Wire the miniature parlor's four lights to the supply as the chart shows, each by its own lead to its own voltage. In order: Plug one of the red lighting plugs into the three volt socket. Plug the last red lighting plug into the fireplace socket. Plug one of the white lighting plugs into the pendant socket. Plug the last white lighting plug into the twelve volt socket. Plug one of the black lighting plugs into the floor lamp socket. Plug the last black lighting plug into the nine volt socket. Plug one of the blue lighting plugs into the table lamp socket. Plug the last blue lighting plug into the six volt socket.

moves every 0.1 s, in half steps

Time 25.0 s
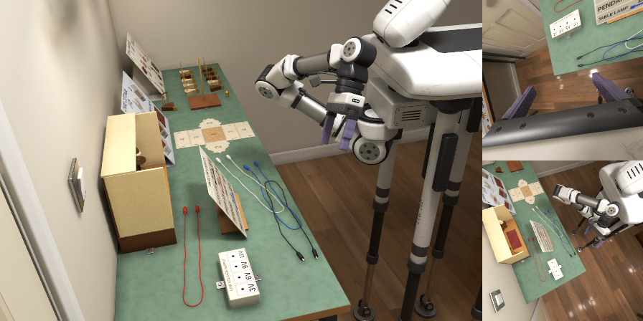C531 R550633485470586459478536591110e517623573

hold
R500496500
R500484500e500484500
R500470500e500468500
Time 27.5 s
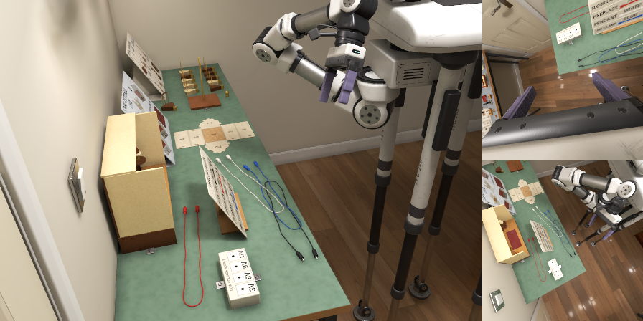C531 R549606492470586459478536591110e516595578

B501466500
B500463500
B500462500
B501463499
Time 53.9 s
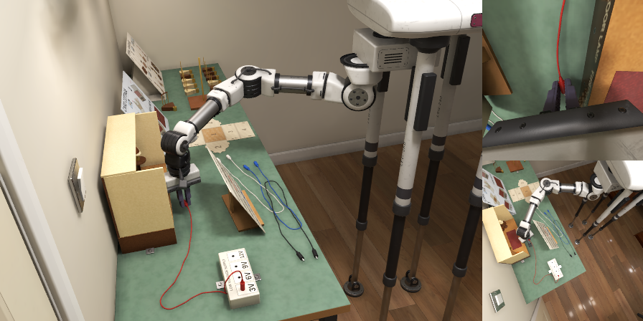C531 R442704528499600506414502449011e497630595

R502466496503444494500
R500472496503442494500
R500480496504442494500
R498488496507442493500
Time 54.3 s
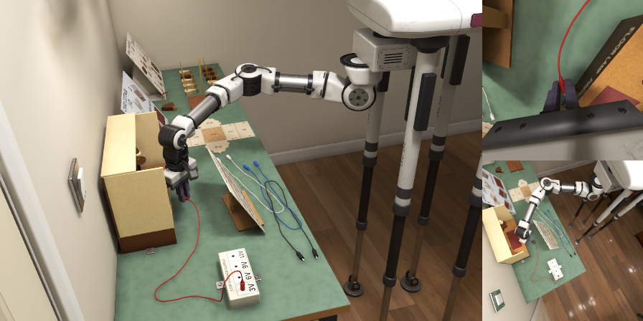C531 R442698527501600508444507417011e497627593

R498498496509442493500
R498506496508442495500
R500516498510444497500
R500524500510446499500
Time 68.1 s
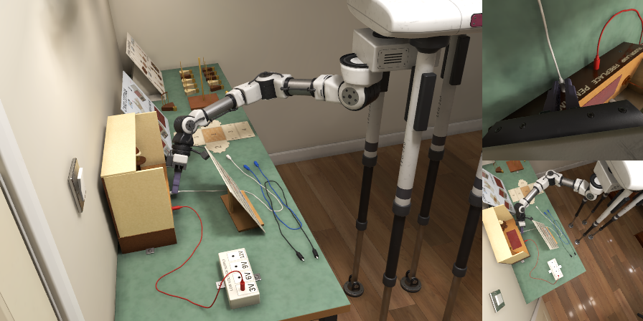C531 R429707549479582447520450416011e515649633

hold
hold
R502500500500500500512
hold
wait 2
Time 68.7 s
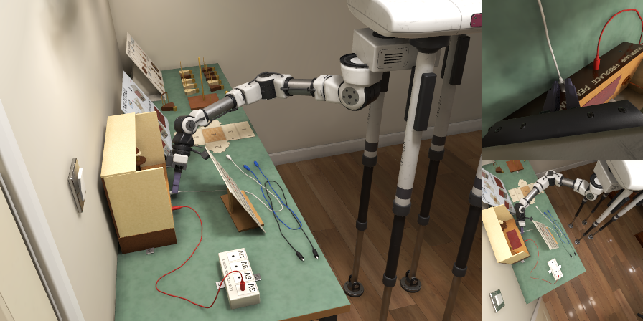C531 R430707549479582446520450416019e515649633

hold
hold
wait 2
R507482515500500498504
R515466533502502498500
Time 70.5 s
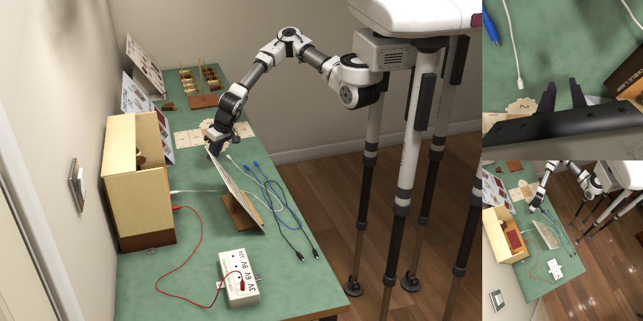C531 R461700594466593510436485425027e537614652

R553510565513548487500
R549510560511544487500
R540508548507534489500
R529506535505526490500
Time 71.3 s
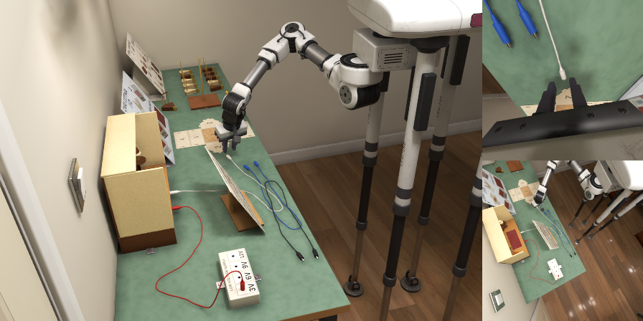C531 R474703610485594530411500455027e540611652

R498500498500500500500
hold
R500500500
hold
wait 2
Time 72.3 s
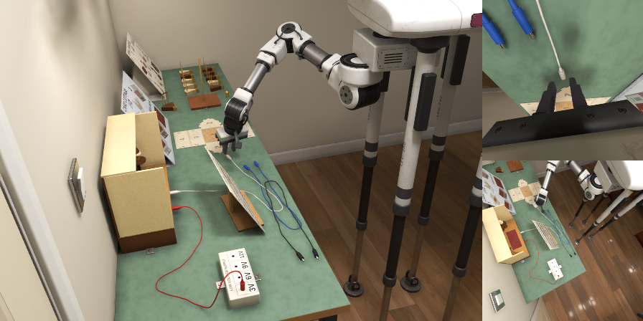C531 R474705610479589540411500455027e535610649

R498528504525500514500
R498526502519500510500
R498522502
R498518502504500502500
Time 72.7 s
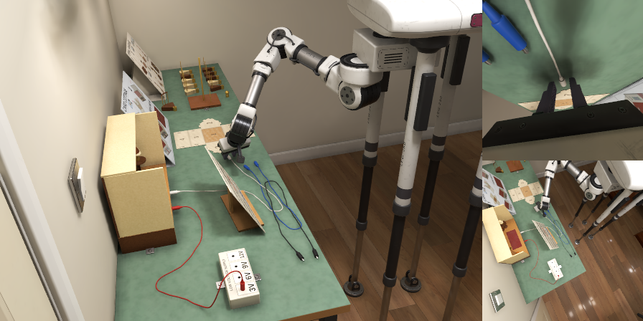C531 R473711611473581553411500454027e528613644

R500510502
hold
hold
R500504500498500498473
hold
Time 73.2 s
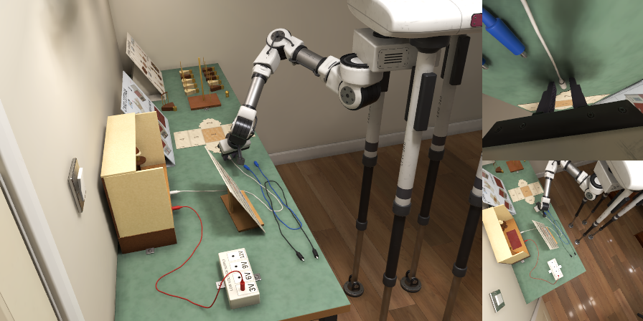C531 R473711611472580553411500454027e527614644

hold
hold
hold
hold
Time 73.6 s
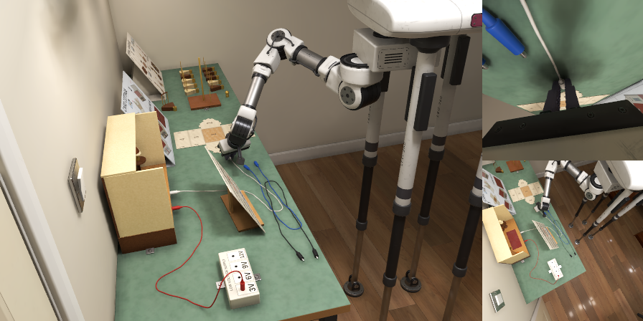C531 R473711611472580553411499454010e528614644

hold
hold
R497484490496504498500
R490464477490508497500
R481442464484514497500e504482496
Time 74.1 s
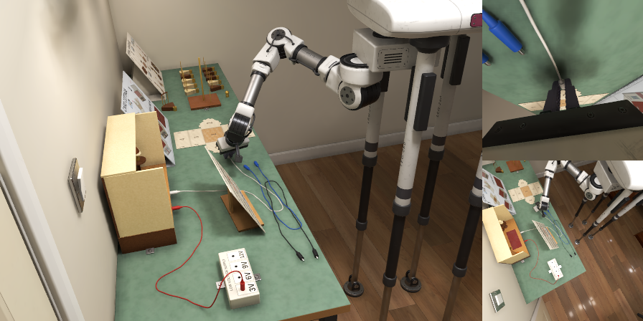C531 R472708608475582551410499457011e528612644

R476428452478520494500e501484494
R469424437474524496500
R464430425470526497500
R459440418468528497500
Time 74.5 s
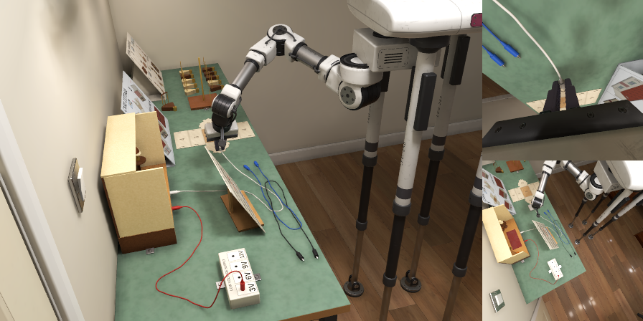C531 R466692595485591537404495474011e526609641

R453448412468530499500
R450456407468532501500
R450464405468532501500
R452472400470532503500
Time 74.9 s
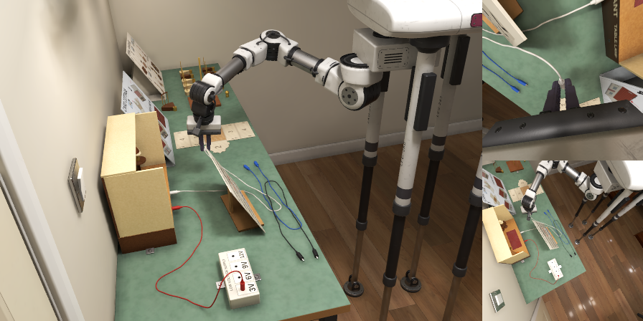C531 R455682575492598517400492499011e518612633

R461476394471534508500
R473480391471534510500
R485480388471534510500
R500484386473534510500
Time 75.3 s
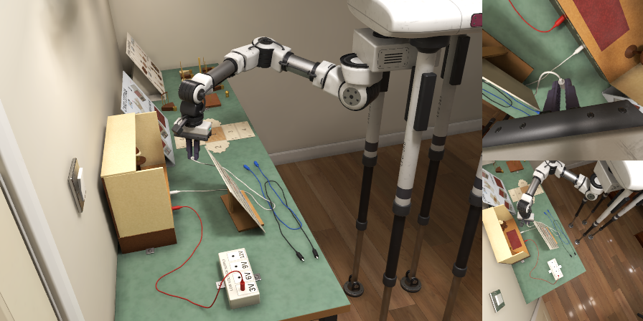C531 R449677551489599498404490527011e511615624

R510488384475534512500
R522492387477534514500
R531494390479534514500
R537494391479532512500
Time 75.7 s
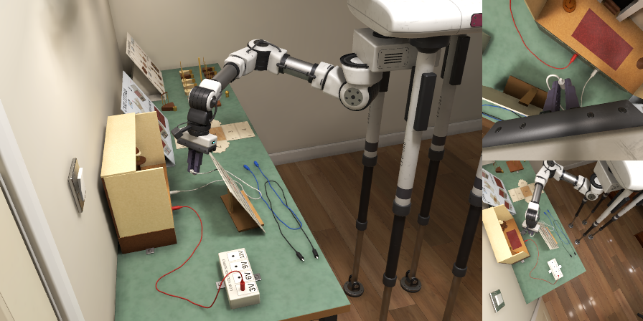C531 R453675526477596485416488552011e507614616

R539494393481532514500
R541494393483532517500
R541494393483532517500
R541496395483530517500
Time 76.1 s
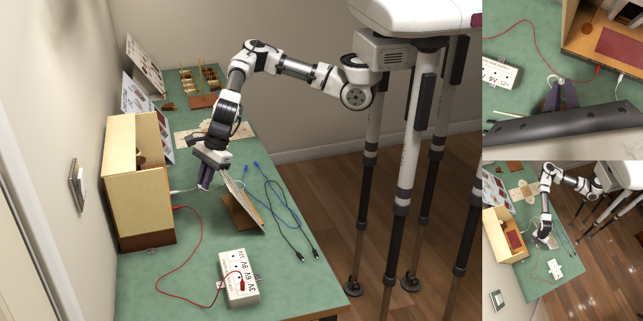C531 R462674503462590479432488573011e503610603

R543498397482530519500
R547506402482532521500
R548516408482532523500
R551530420482530525500
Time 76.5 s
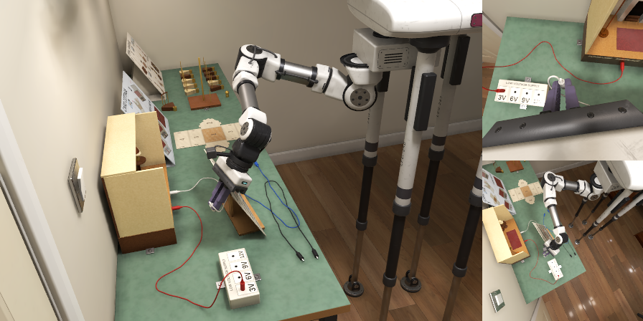C531 R472675481444580480453490588011e500609582

R550544436480528524500
R544554454480524524500
R535560467482520523500
R522570482482516519500
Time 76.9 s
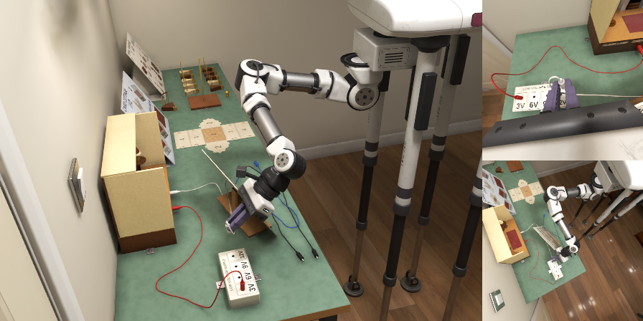C531 R483683469428568483471494596011e500616562

R503570492482510519500
R500534496489506511500
R502510498
hold
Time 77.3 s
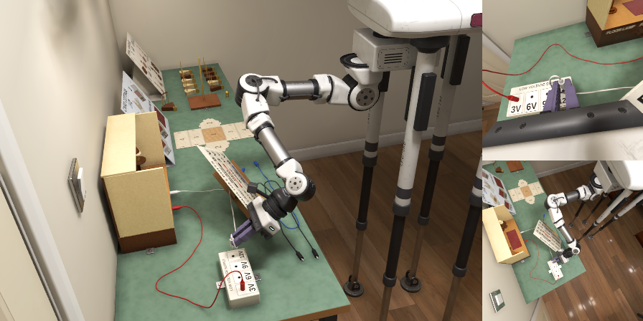C531 R483693468422560481477500597011e500624557

hold
hold
hold
hold
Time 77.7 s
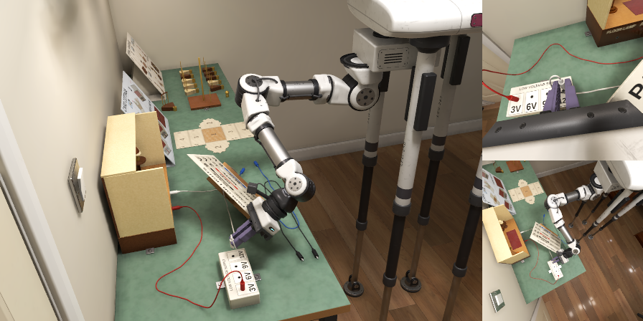C531 R483693468422560482477500597011e499624557

hold
hold
hold
hold
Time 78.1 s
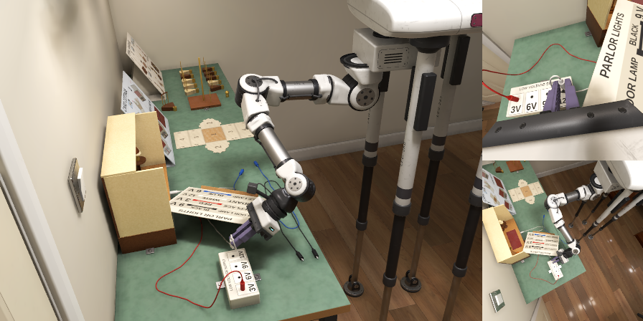C531 R483693468422560481477500597011e499624557

hold
hold
R500500502500502502500
R498500502
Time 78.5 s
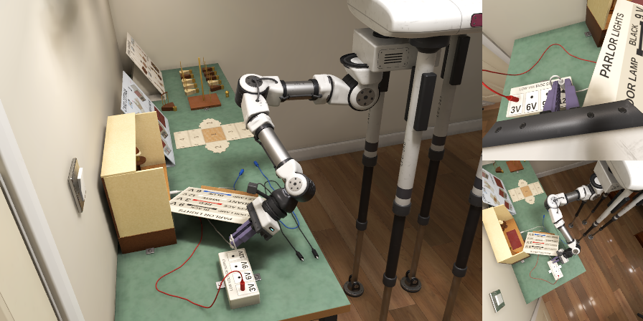C531 R483693468422559482478500597011e500624557

R498500500500500502500
R498500500
hold
hold
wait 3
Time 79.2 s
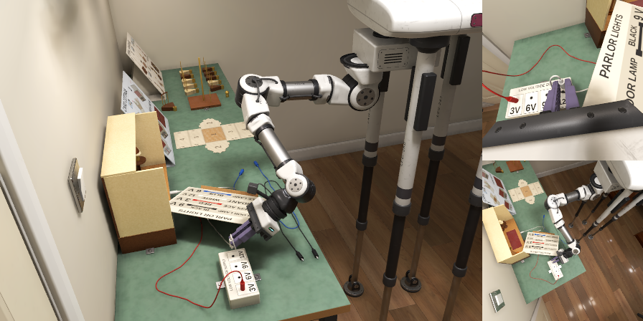C531 R483693468421559482478500597011e500624557

R500510496
R503520492500502502500
R503522492
R503520494
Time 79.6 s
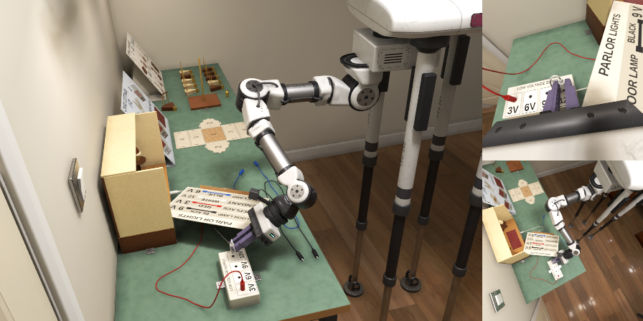C531 R483697467420558483479500598011e500626555

R502518498
R500518500
R500522500
R500526500
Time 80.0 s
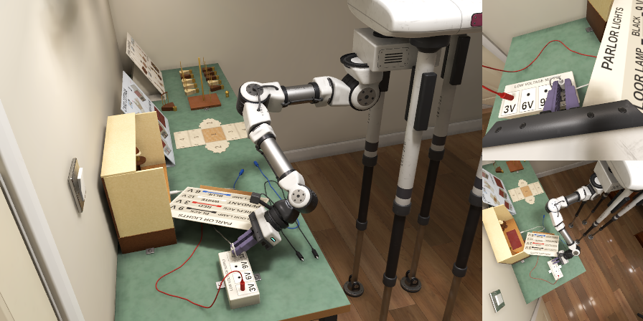C531 R483700466419557482479500598011e500629553

R500524500
hold
hold
R500506500
R500498500
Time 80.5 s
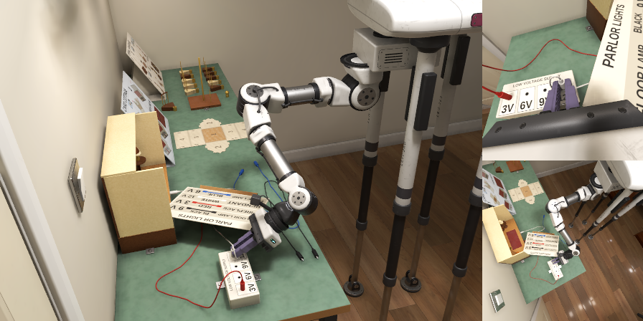C531 R483701466420557483479500598011e500630553

hold
hold
hold
hold
R500496500500500500512
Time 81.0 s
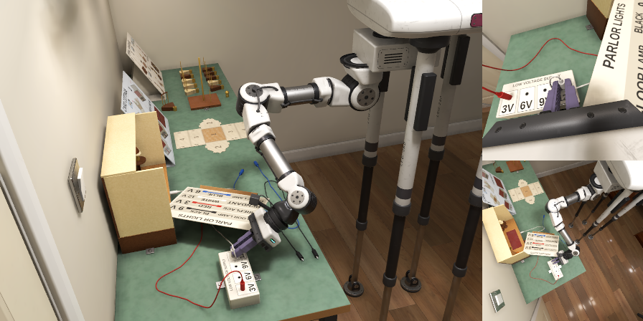C531 R483701466420558483479500598011e500629553

hold
hold
hold
hold
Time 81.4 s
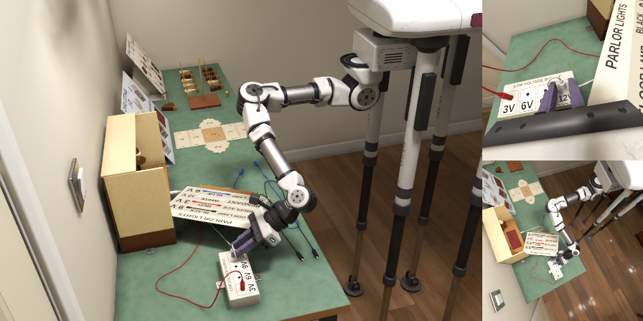C531 R483700466420558483479500598023e500629554

hold
hold
hold
R510494501
R520484502
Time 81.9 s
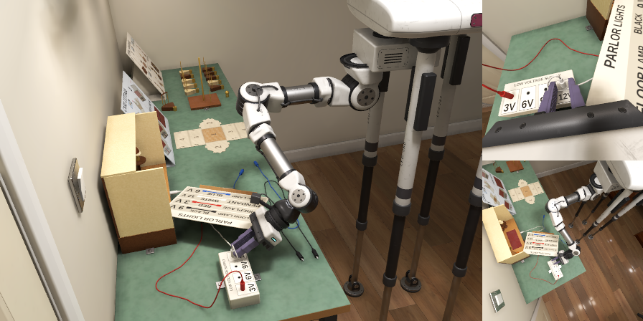C531 R484699467420558483479500598023e500629553

R534472503
R544462504
R544458506e504472496
R540460505e507472493
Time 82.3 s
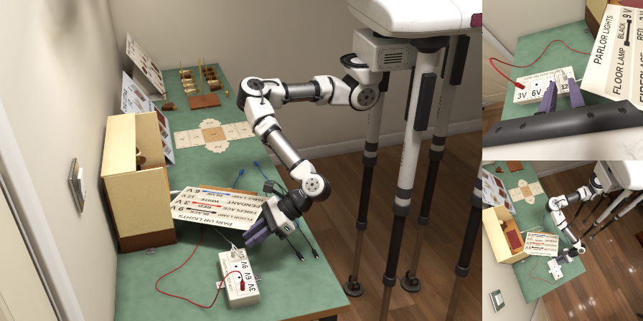C531 R493691468420558482478500598023e501625553

R526476502500500500500
hold
hold
hold
R500500500
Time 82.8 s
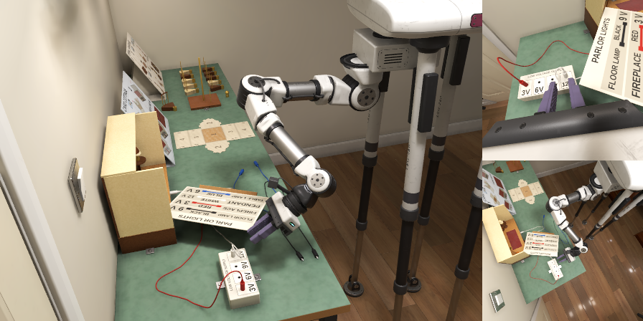C531 R495689468420558482478500598023e501623552

B499504500
B496510500
B493518500
B490525500
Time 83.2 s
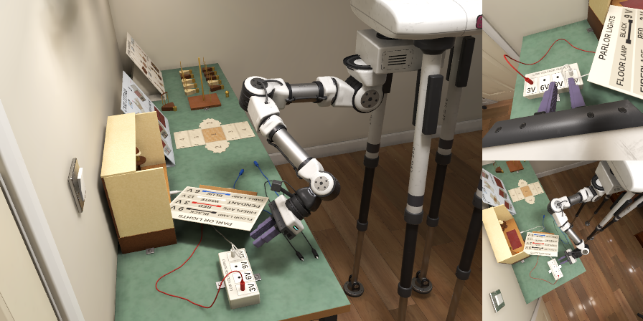C531 R498689463420558482478500598023e503623548

B488530500
B486534500
B485537500
B484539500
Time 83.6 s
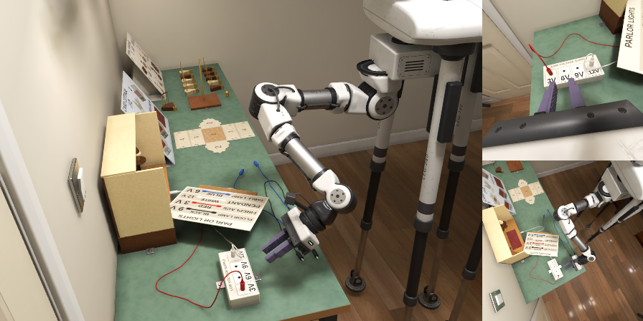C531 R506689448420558482478500598023e510623534

B484539500
B485537500
B486534500
B488530500
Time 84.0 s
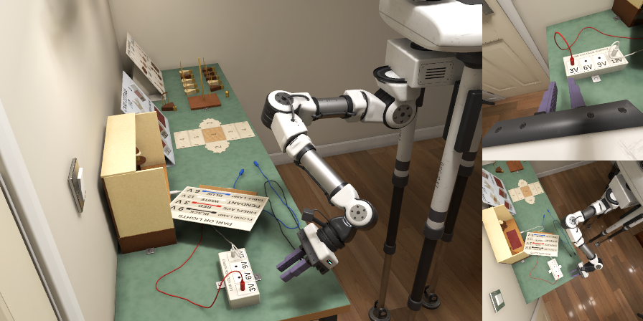C531 R514689433420558483478500598023e519623518

B490525500
B492519500
B495512500
hold
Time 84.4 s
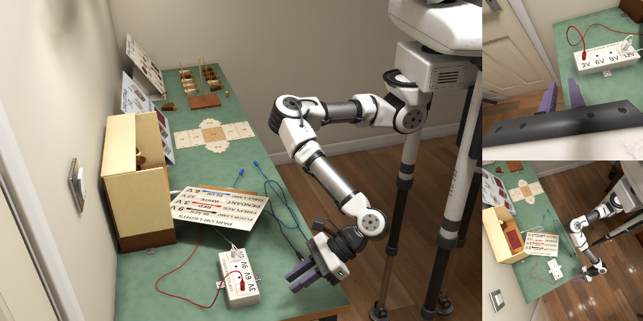C531 R518689425420558483478500598023e523623510

hold
hold
hold
hold
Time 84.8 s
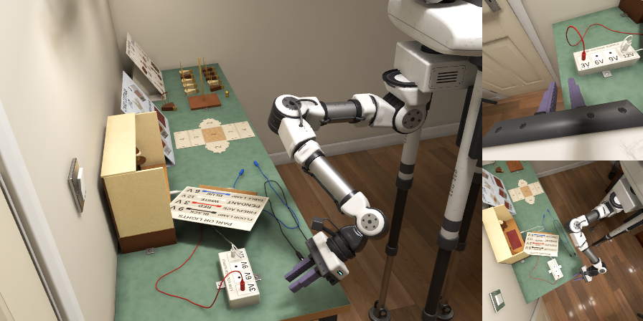C531 R517689426420558482478500598023e523623510

hold
hold
R500500504512504499517
R497500510524506498500
R494500524536510499500
